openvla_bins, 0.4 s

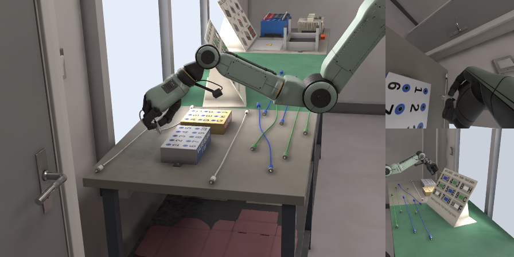R -113 -6 1671, -32 71 62, -75 21 -63, 0, tips 23 42 129, 25 68 131, 8 54 76, -14 52 67. Base. Camera 673, -4 -94 -35

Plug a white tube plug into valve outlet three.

156 101 135 166 50 160 0 128 128 128 128 128 128 128 128 128 128 128 128 128 128 128
